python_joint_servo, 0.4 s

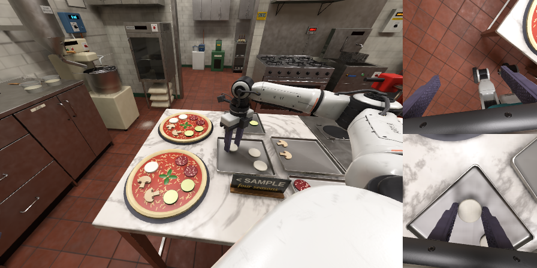R joints 81 77 -80 101 -92 91 26, 421 -436 25, 1 0 -100, -4 -100 0, 50. L joints 137 49 -111 113 123 -93 60, 369 213 211, 0 0 -100, 0 -100 0, 128. Torso joints 363. Base. Head -37 38. Camera 139 -53 445, 63 -48 -61, -61 -80 0
right.servo_j([1.407, 1.347, -1.394, 1.769, -1.607, 1.590, 0.458])
right.gripper.move(0.050)
left.servo_j([2.394, 0.854, -1.943, 1.980, 2.154, -1.625, 1.040])
left.gripper.move(0.128)
torso.move(0.363)
base.move(0.000, 0.000, 0.000)
head.move(-0.651, 0.660)

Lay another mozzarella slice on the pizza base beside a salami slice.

right.servo_j([1.543, 1.203, -1.405, 1.756, -1.556, 1.713, 0.424])
right.gripper.move(0.048)
left.servo_j([2.396, 0.853, -1.942, 1.976, 2.157, -1.628, 1.039])
torso.move(0.362)
